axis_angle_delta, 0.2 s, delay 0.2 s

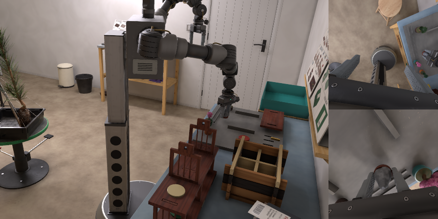R 520 37 63, 0 0 -100, -80 -60 0, 43. L 359 360 424, 0 0 -100, 50 -87 0, 110. Base. Camera 96 -1434 732, 4 92 -40, 100 -2 4

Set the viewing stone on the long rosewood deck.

right position: -0.4 -3.8 0.8; rotation: 0.01 -0.01 1.00 10.6; gripper: 3.3
left position: 0.0 0.0 0.0; rotation: 1.00 -0.08 0.04 0.1
base: 0.0 0.0 0.0
